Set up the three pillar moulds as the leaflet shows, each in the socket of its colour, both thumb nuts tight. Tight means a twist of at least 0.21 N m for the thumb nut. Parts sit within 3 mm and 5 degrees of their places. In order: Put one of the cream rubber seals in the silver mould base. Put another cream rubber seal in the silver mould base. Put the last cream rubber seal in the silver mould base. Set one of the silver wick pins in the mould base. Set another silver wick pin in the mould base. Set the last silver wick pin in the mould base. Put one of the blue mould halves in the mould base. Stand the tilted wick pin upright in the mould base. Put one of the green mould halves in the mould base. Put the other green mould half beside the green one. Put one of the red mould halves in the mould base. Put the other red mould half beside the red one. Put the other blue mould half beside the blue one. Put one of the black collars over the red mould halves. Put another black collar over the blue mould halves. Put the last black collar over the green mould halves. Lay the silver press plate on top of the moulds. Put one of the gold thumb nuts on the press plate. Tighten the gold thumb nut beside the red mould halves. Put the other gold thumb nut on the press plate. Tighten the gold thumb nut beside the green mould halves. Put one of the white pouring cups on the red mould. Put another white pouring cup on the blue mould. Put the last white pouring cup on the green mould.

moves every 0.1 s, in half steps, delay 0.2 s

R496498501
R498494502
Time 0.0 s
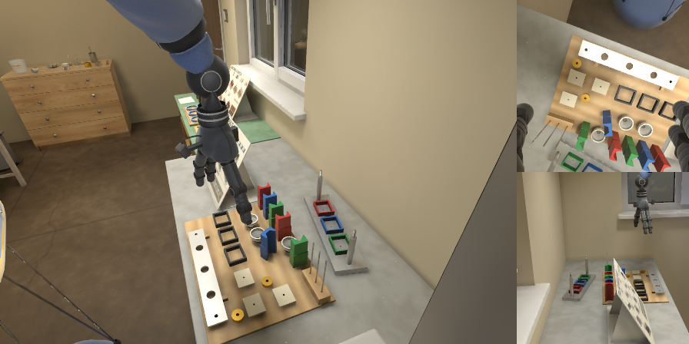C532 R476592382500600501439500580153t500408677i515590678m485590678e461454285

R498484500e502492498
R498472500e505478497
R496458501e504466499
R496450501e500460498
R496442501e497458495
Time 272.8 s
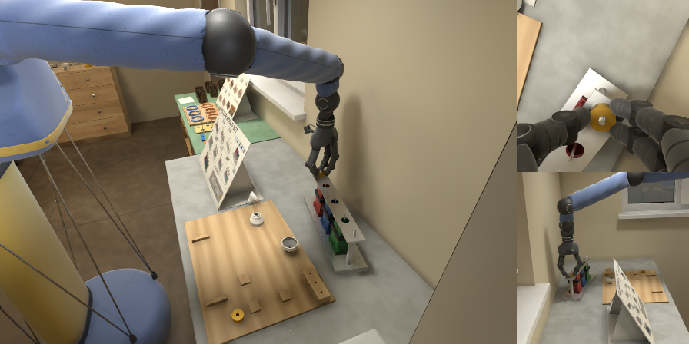C532 R552637475500600500580500560020t500475676i515517677m485518678e481515398

R496496500500514500500
R496496500500498500500
hold
Ri500486495m500479491
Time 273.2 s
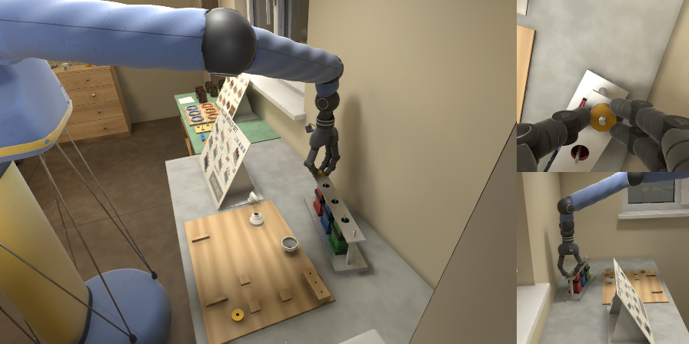C532 R552637475500600500585500553020t500475676i515517677m485518678e481515398

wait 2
Rt500515495i500489496m500484494
Rt500505498i500496498m500494498
Rt500499500i500501500m500501500
Rt500498500i500502500m500502500
Rt500497500i500503500m500502500
R498496500t500497500i500503500m500502500
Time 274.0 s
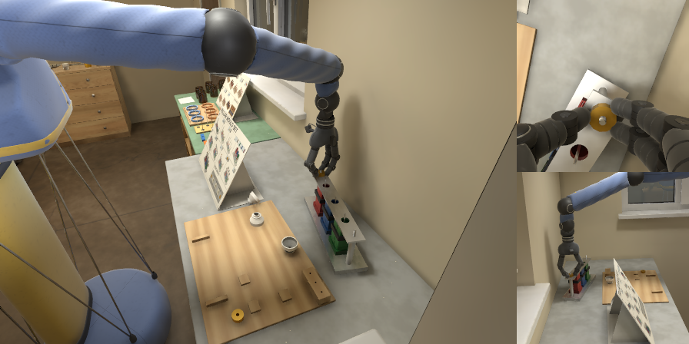C532 R552637475500600500583499556024t500473676i515519678m485521679e481515398

Rm500502500
Rt500501500
Rt500502500i500505500m500505499
hold
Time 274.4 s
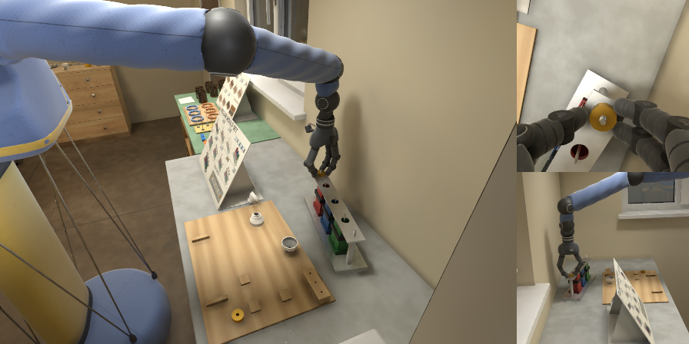C532 R552637474500600500583500556029t500471676i515522678m485523679e481515398

R496494502t500500501i500504500
R496484500m500501500
R496472498500498500500t500498500i500502500m500502500
R489456487500492500500t500498500i500502500e501460486
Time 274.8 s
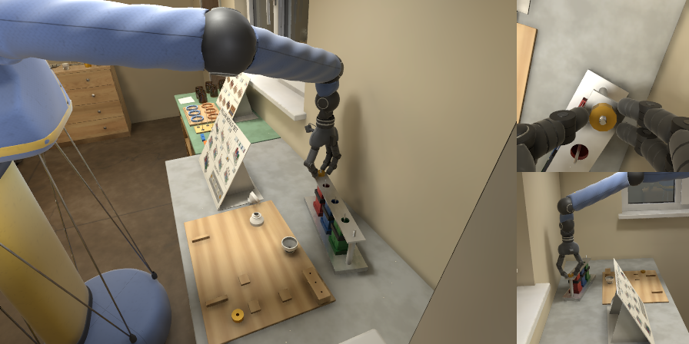C532 R552636475500600500583500556033t500472677i515526678m485527678e481515398

R480448471500484500500e502442468
R467448448500474500500
R453462427500462502500
R442480408500452502500
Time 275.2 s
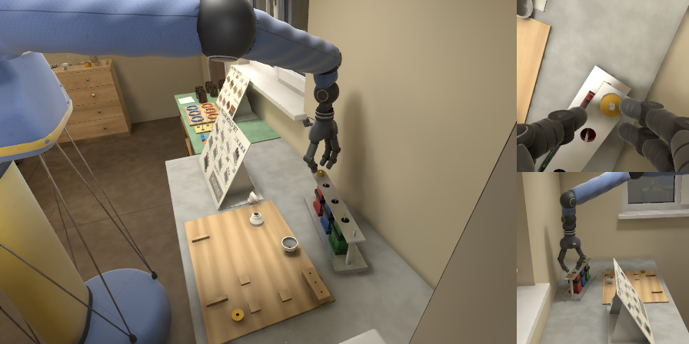C532 R548627469501600500576499565036t500470676i515528678m485529678e482504388

R435498396500446502500
R433510394500444502500
R433516394498442502500
R431522394498444502500
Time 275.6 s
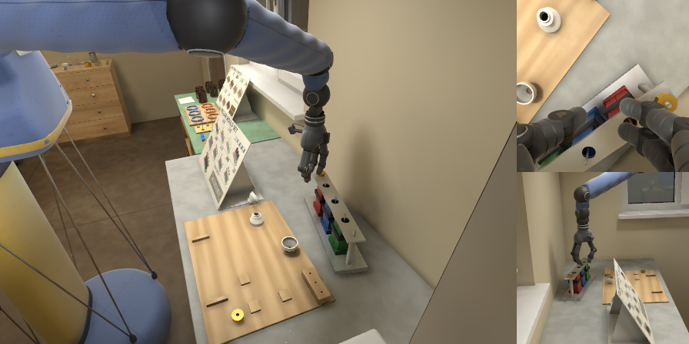C532 R536626448501600501547499588036t500470676i515528678m485529678e478500364

R431522394500444504500
R433522394500444504500
R435522394500444502500
R433524396500444500500e454496409
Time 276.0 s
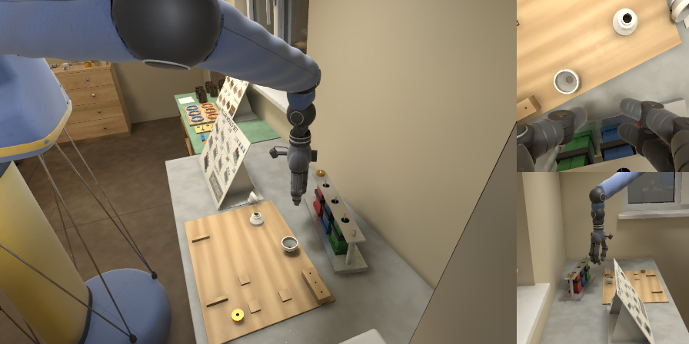C532 R523631426500600501508499600036t500470676i515528678m485529678e470499342

R433526394500444502500
R433526396498444502500
R433530394498444502500
R435528398500444500500
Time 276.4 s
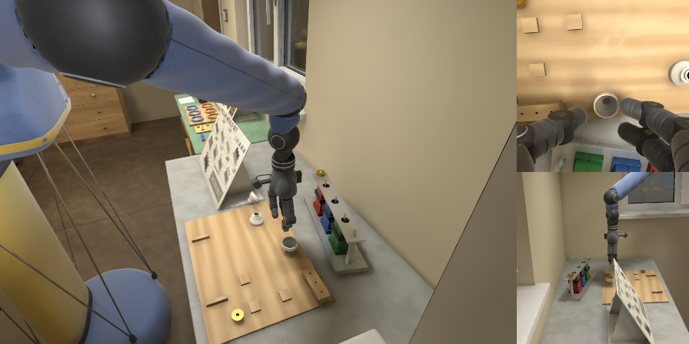C532 R510637403500600500468500595036t500470676i515528678m485529678e459499322

R433530396500446500500
R433530396500446500500
R433532398500446502500
R436536402500446502500e423530425
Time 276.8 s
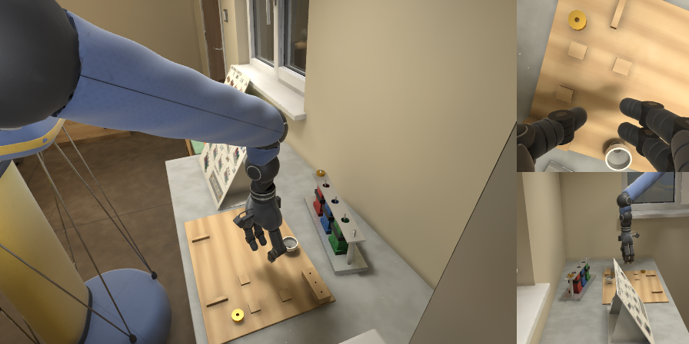C532 R495645379500600500430500571036t500470676i515528678m485529678e445501304

R440538408500450500500e423532431
R451540421500458500500e436528446
R462536440500468500500e454522463
R476532465498480500500e475524482
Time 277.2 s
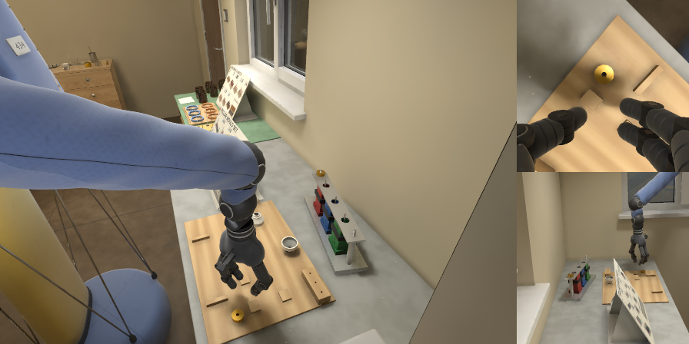C532 R484653361500600501410499543036t500470676i515528678m485529678e430506290

R487522483e490516493
R496510496500498500500e500504500
hold
R496496500
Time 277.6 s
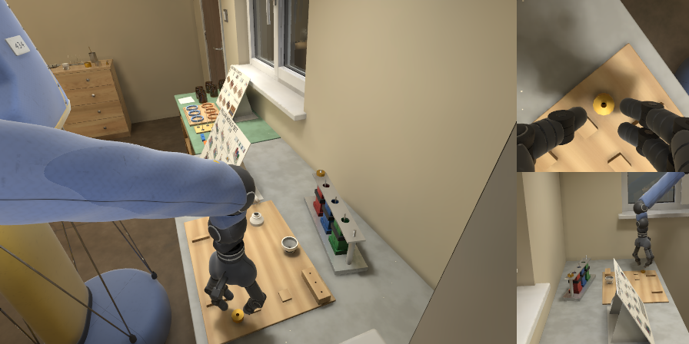C532 R482658357500600500407500538036t500470676i515528678m485529678e427509288

hold
hold
hold
hold
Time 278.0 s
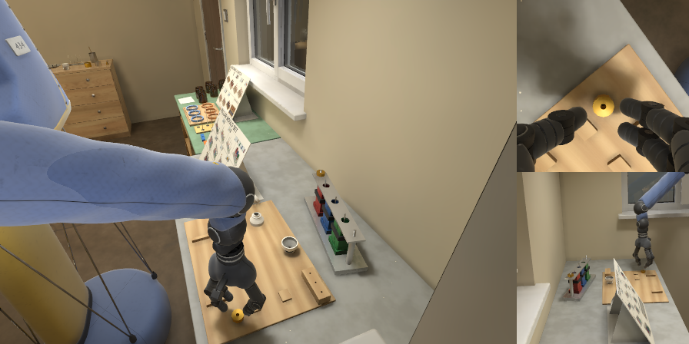C532 R482658357500600500407500538036t500470676i515528678m485529678e426509287

hold
R498496502
R500496502
hold
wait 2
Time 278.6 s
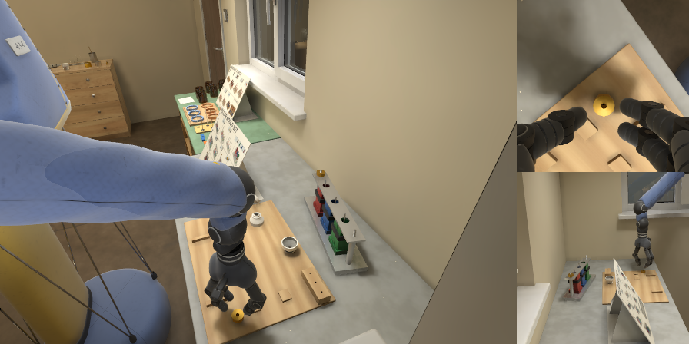C532 R482658357500600500408500538036t500470676i515528678m485529678e427509288

R496508502e509498507
R496518502e513502511
R496526502e515508513
R498532502e513516511
R498528500e511512509
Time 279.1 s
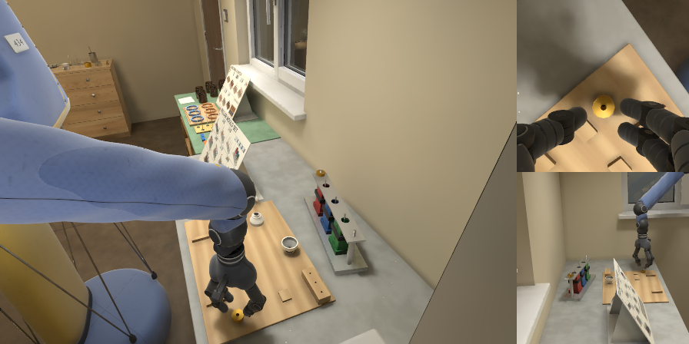C532 R482661357499600500408499538036t500470676i515528678m485529678e429509290

R498524500e511508509
R498514500
R498508502
hold
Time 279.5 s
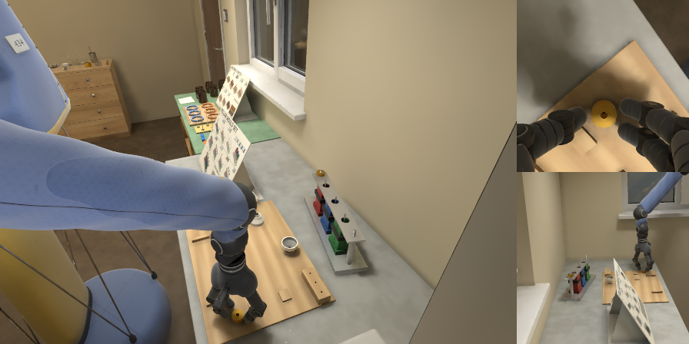C532 R482667357499600500408499538036t500470676i515528678m485529678e431511291

hold
Rt500504500i500496500m500496500
Rt500505500i500495500m500495500
Ri500495500
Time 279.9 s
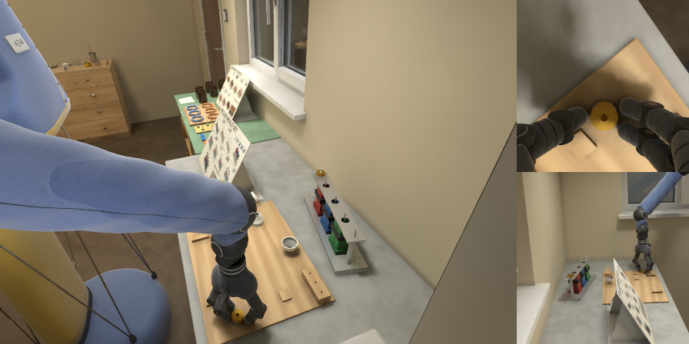C532 R482668357500600500408499538035t500471676i515528678m485528678e431511292

Rt500505500i500495500m500495500
Rt500505500i500495500m500495500
Rt500499500i500500499m500495500
Rt500501500i500499500m500499500
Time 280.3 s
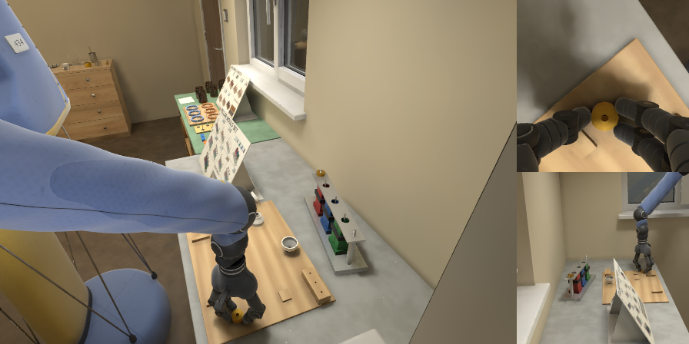C532 R482668357500600500408500538024t500476677i515523678m485522678e431511292

Rt500505498i500497499m500499499
R498498500t500507498i500496499m500499499
Rt500505498
Ri500496499m500497499
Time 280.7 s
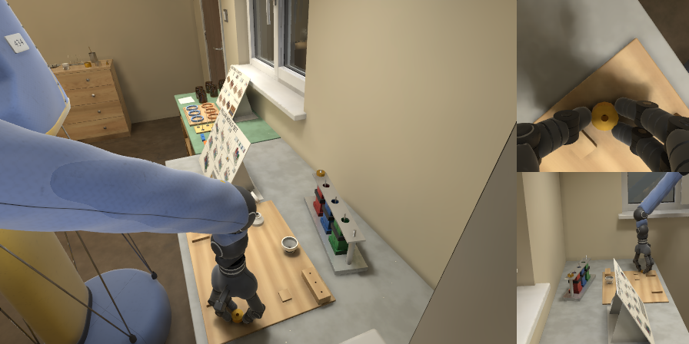C532 R482668357500600500408500538024t500477676i515523678m485522678e431511292

R498496502t500504499
R500484502500498498500
R504470506500492498500
R519452513500482500500t500505499i500495499
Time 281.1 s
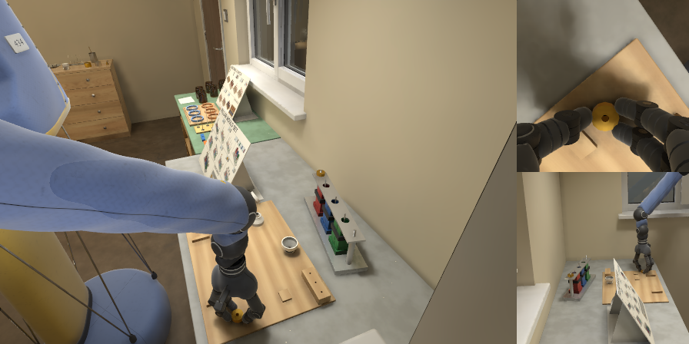C532 R482667357500600500407500537023t500477677i515523678m485522678e431511291

R535440522500468500500
R556434532500450500500t500505498m500496499
R573434539500434502500t500506498i500494498e547476539
R585436547498424502500
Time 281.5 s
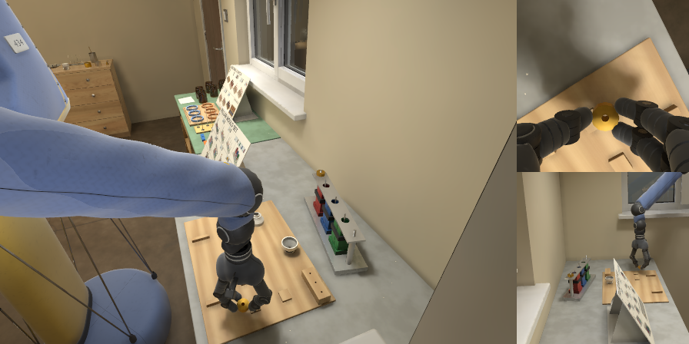C532 R491655362500600501400500510023t500477677i515523678m485522678e432507292

R589440548498422500500
R587444546500422500500
R589444546500420500500e556472560
R589448546500420500500e561472568
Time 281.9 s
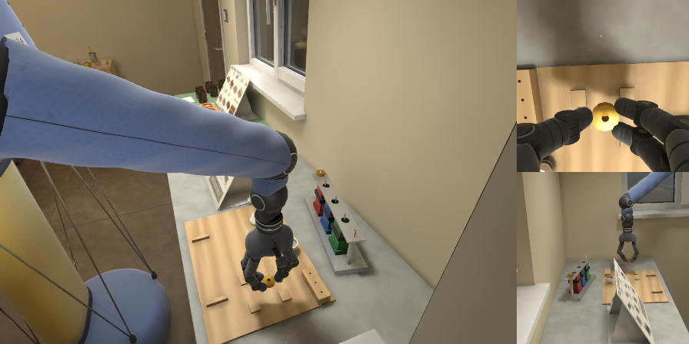C532 R510643371499600500411500455023t500477677i515522678m485522678e443502302

R589450548500420500500e561470574
R589452546500420500500
R589452546500420498500
R587456546500420498500
